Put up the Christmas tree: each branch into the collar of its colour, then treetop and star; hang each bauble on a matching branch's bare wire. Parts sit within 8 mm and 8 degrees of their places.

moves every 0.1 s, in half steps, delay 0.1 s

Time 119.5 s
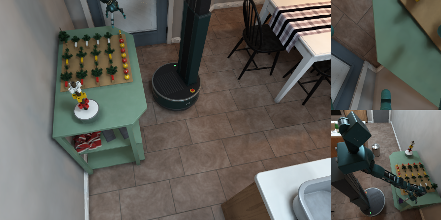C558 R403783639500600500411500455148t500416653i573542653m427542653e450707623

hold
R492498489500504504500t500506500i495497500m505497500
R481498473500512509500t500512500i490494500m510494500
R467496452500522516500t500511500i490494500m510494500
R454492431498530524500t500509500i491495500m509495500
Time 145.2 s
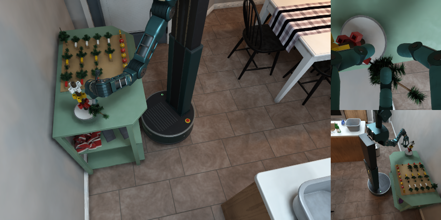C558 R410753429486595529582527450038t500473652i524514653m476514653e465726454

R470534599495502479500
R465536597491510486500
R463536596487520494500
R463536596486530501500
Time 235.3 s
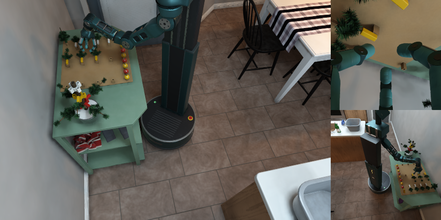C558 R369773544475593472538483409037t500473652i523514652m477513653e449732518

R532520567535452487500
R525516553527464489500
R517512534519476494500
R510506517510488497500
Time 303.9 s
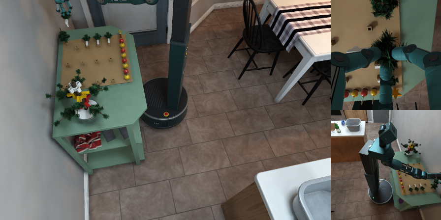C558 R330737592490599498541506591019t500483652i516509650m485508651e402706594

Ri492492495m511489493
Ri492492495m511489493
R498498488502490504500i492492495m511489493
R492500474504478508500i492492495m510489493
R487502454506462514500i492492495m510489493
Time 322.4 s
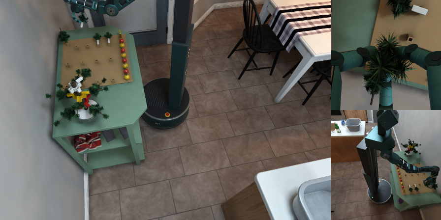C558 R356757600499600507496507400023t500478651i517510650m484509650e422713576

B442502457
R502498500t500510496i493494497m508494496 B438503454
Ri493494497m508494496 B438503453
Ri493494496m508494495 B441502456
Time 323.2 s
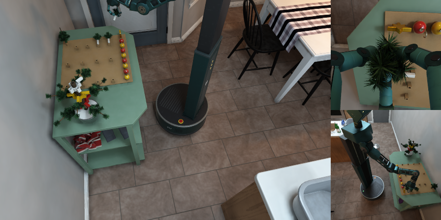C558 R416756620500600507471507405023t500478651i517510650m484509650e471713580

R491504499i493494496m508493495 B492500497
Ri493494497m508493496 B494500510
Ri493494497m508493496 B488500526
Ri494494497m508493496 B479500542
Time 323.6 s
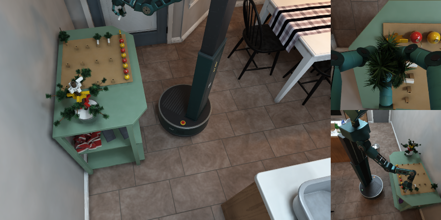C558 R421756619500600507470506405023t500478651i517510650m484509649e477714578

R508492491i493493496m508493496 B472499555
Ri493493496m507493496 B466498565
Ri493493496m507493495 B464498569
R500500500500498500500i494493496m507493495 B466498567
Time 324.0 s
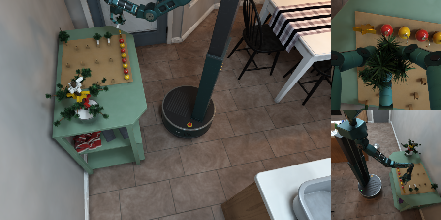C558 R422756591499600507485507401023t500478651i517510650m484509650e483713560

Ri494493496m507493495 B469498561
Ri494493496m507493495 B474499551
Ri494493497m507492496 B482499536
R498500504i494493497m507492496 B490500520
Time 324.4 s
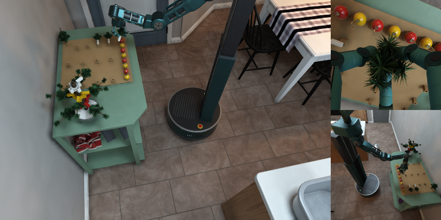C558 R428756559498600507504507400023t500478651i517510650m484509649e494713540

Ri494493497m507492496 B500500508
R494504506i494493496m507492495 B511500507
Ri494493496m507492495 B524500516
Ri494492496m507492495 B536500526
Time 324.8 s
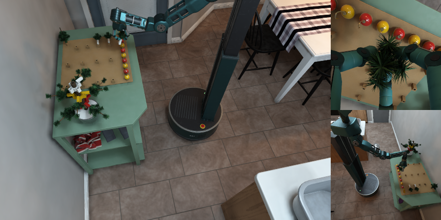C558 R429755552497600507508507401023t500478651i517510650m484509649e495713536

Ri494493497m507492496 B546501534
R494504495t500511495i495493496m507492496 B553502541
Ri495492496m507492496 B559502545
Ri495492497m507492496 B563502547
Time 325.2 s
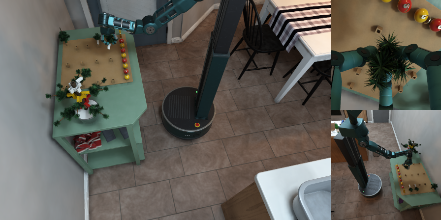C558 R409756539497600506518506402023t500478651i517510650m484509649e477714529

Ri495492497m507492496 B564503549
Ri495492497m507492496 B562503549
Ri495492497m507492496 B558502544
Ri495492497m506492496 B552502538
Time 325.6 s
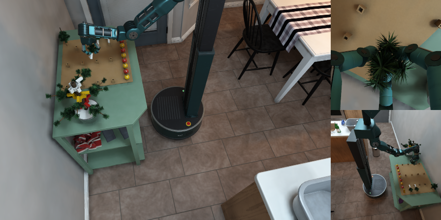C558 R382756515496600506533506406023t500478651i517510650m484509649e452714515

Ri495492497m506492496 B544501534
Ri495492497m506492496 B534501526
Ri495492497m506492496 B522501517
R505496504i495492497m506492496 B510500508
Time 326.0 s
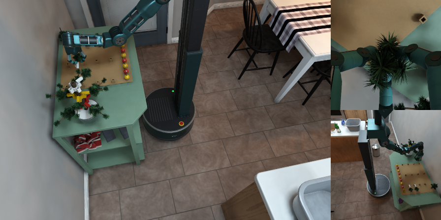C558 R366757497496600505542507409023t500478651i517510650m484509650e435713504

R506494505499502502500i495492497m506492496
Ri495492497m506492496
R504498502i495492497m506492496
Ri495492497m506492496
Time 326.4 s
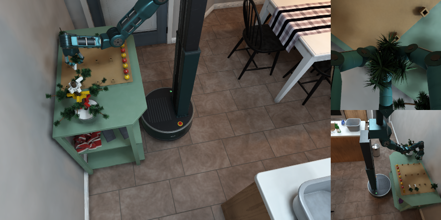C558 R364756495495600505542507410023t500478651i517510650m484509650e433714503

Ri495492497m506492496
Rt500511495i495492497m506492496
Ri495492497m506492496
Ri495492497m506492496
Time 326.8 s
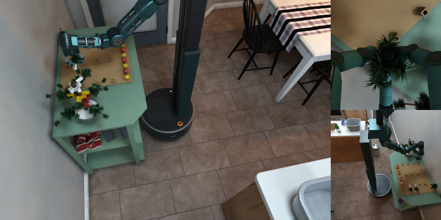C558 R364756494496600505542507410023t500478651i517510650m484509650e433714503

Ri495492497m506492496
Ri495492497m506492496
R494498489495510502500i495492497m506492496
R488494477487520505500i495492497m506492496
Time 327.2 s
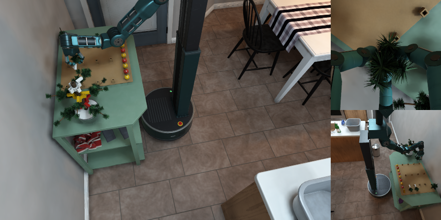C558 R364756495495600505542507410023t500478651i517510650m484509650e433714503

R486488463476534509500i495492497m506492496
R482484452469546510500i496492497m506492496
R479480444467554509500i496492497m506492496
R477478439469558510500t500512495i496492497m505492496
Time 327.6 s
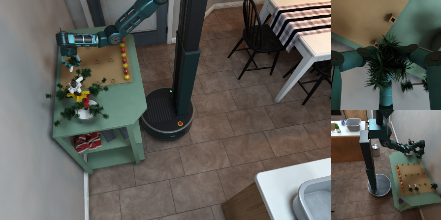C558 R361754486489599491519493402023t500478651i518510650m484509650e430709501

R478476433470560508500i496492497m505492496
R480474432473562507500i496492497m505492496
R482470433475562506500i496492497m505491497
R487470432474562504500i496492497m505491497
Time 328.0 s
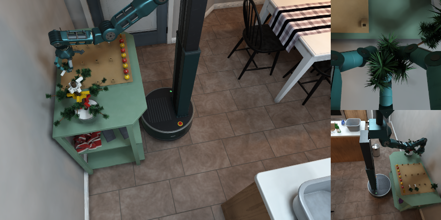C558 R356749472475594477476471407023t500478651i518510650m484509649e425698497

R488468435474562504500i496492497m505491497
R489468442474562504500i496492497m505491496
R489470447472562503500i496492497m505491496
R490472449471562500500i496492497m505491496
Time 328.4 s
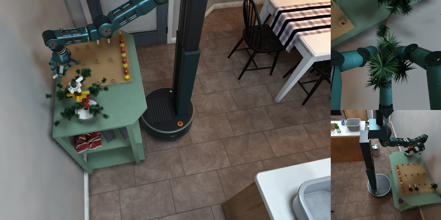C558 R353742457461588475439454435023t500478651i518510650m484509650e423687492

R493470453469560497500i496491497m505491496
R497468454468560494500i496491497m505491496
R504468453470560489500i496491497m505491496
R512468450470558484500i496491497m505491496
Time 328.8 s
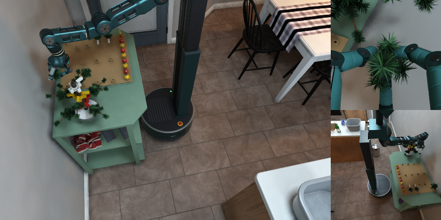C558 R351735446451584476418446480023t500478651i518510650m484509650e422682489

R524464443470552480500i496491497m505491496
R539462434472548474500i496491497m505491496
R551460431481532474500i496491497m505491496
R565464430488514477500i496491497m505491496
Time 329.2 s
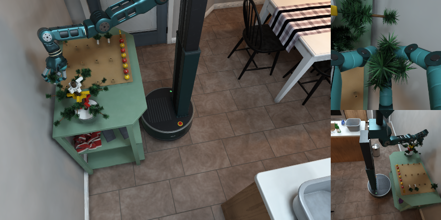C558 R356728434454586478412460526023t500478651i518510650m484509650e423676486

R576468434497498483500i496491497m505491496
R585474440505490485500i496491497m505491496
R589478448508498482500i496491497m505491496
R596482458511510476500i496491497m505491496
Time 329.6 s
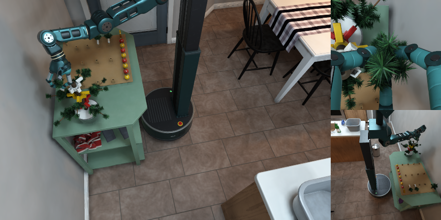C558 R373721419467591476408474530023t500478651i518510650m484509650e427671478

R591490473510528469500i496491497m505491496
R580494488510544463500i497491497m505491496
R570500501511550461500i497491497m505491496
R560500508508550464500i497491497m505491496
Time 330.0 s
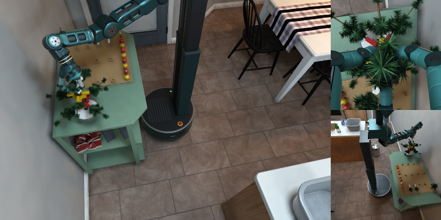C558 R393718413485598488412492546023t500479651i517510650m484509650e433673472

R543504511506540472500t500512494i497491497m505491496
R528504511505526480500i497491497m505491496
R514502508502514490500i497491497m505491496
R505502504500506496500t500511495i497491497m505491496
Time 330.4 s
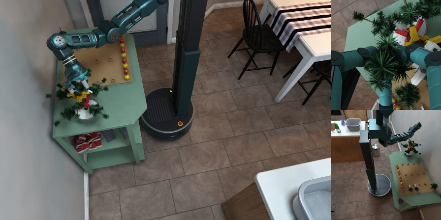C558 R404719415503600495429506570023t500479650i518510650m484509650e434682473

Ri497491497m505491496
Ri497491497m505491496
Ri497491497m505491496
R498504499i497491497m505491496
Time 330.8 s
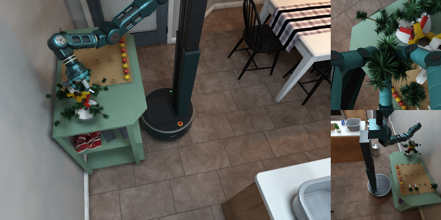C558 R404719415505600495431507572023t500479650i518510650m484509650e434683474

R497508501502500501500i497491497m505491496
R497512501i497491497m505491496
R498516499i497491497m505491496
R501520498i497491497m505491496
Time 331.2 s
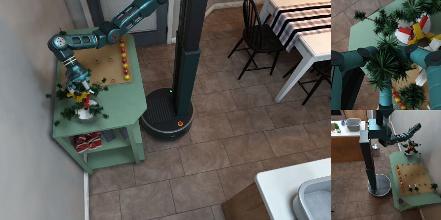C558 R404721415505600496431507572023t500479650i518510650m484509650e434683474

R503520499501498503500i497491497m504491496
R502522501i497491497m504491496
R500522500503500503500i497491497m504491496
R500514500i497491497m505491496
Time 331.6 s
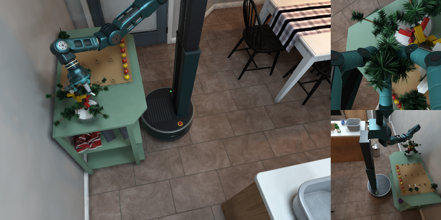C558 R404726415504600496430505571023t500479650i518510650m484509649e435686474

Ri497491497m505491497
R500502500i497491497m504491497
R500500500i497491497m504491496
Rt500510496i496494498m505494497
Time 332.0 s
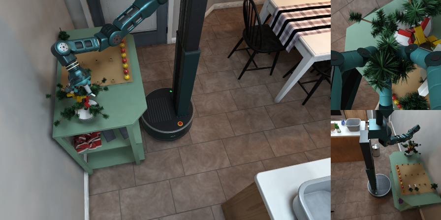C558 R404727415503600497430504571023t500479650i518510650m484509650e436686474

Rt500504498i499497499m502497499
Rt500499500i501500500m500500501
R500492500m499501500
R499480502
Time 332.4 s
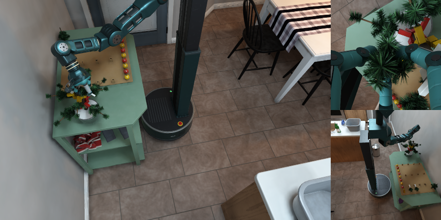C558 R404727415503600497430504571026t500477651i518511650m484509650e436686474

R499468502
R499462502
R499464502
R499472502
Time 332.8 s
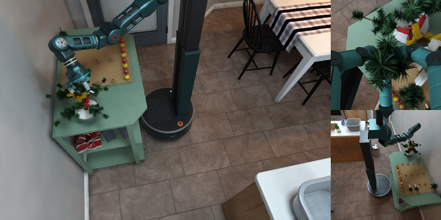C558 R404720415503600497430504571027t500477651i519511650m483510650e435684473

R500484500
R500494500
Rt500502499
hold
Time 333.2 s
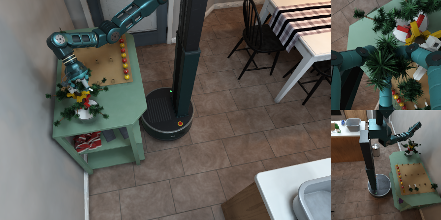C558 R404717415503600497430504571027t500477651i519511650m483510650e435681473

hold
hold
R479494508493506501500t500499500i501500499m499501500
R455488517487510500500t500491500i508505500m491505501
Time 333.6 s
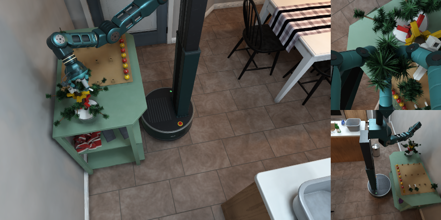C558 R403717415503600497430504572026t500477650i519511650m483510650e435681473

R429490531482510505500t500481501i516509501m485509502
R413496542482508511500t500483502i515509502m485509502
R408506553484506517500t500491502
R411514556486502520500i504502501m494503501
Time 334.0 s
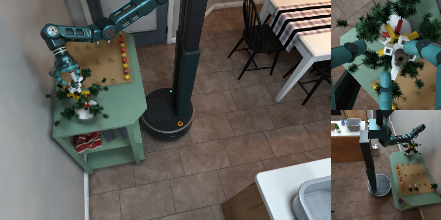C558 R387715422496599484435510576060t500460652i533519651m469518652e429682480

R415526560487498523500
R421534563490494526500
R426540567492492527500
R432546572493490530500
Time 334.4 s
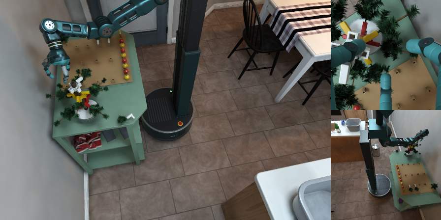C558 R368721435479595475432505573065t500459653i536521652m465520652e423688491

R439552576497488531500
R447554577500486533500
R455556580502482534500
R464558585505478533500
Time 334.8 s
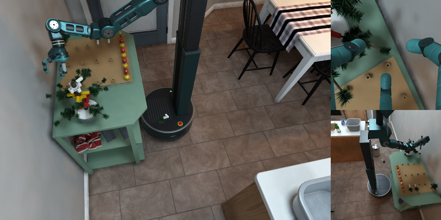C558 R355733452460587470426489566065t500459653i536521652m465520652e423699502

R471556588508474535500
R476554592513472534500
R483550596516470532500
R490546599519468531500
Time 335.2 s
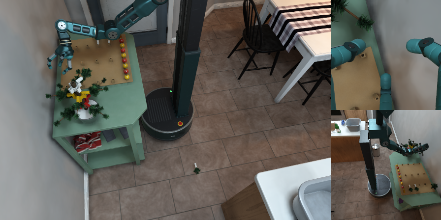C558 R348745472446577466420465549065t500459653i536521652m465520652e427710514

R498544600522466530500
R505542601523464526500
R512540600525462522500
R516538600528460521500
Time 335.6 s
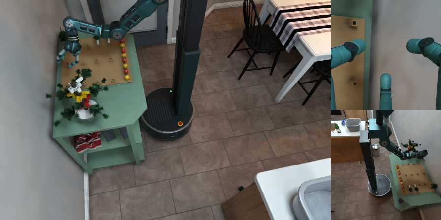C558 R348754494440570462421443520065t500459653i536521652m465520652e432719524

R521538599529460518500
R523536598528460515500
R528534598528458515500
R532532598531458514500
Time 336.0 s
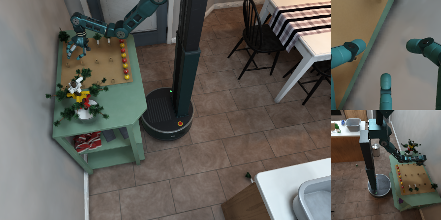C558 R353762516442571459429432483065t500459653i536521652m465520652e437724533

R532532598534456513500
R532530598534456511500
R533528596537456510500
R536530595538454508500
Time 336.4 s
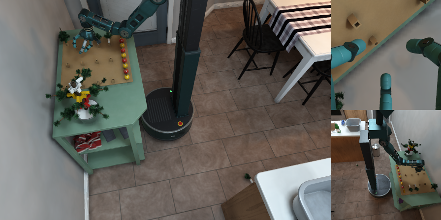C558 R360769538449576459447435445065t500459653i536521652m465520652e443729540

R536528595541454506500
R538526596543454502500
R538524594544454500500
R541524593544456496500
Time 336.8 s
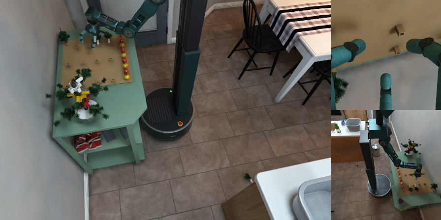C558 R369775560460586468475456414065t500459653i536521652m465520652e448732544

R544522592546456490500
R546518591548456487500
R549516590548456482500
R550516589545458479500
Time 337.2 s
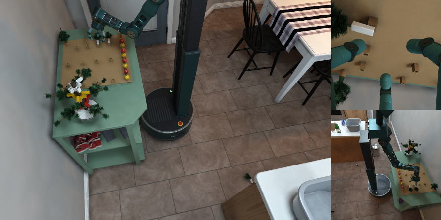C558 R379780581475596488505489401065t500459653i536521652m465520652e454735546

R550514584544460476500
R547514576542464475500
R535510558533472480500
R525508538522482486500
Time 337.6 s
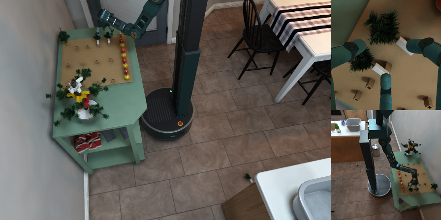C558 R390783600492599515534516407065t500459653i536521652m465520652e459737547

R513504519
R505502504503498499500
hold
hold
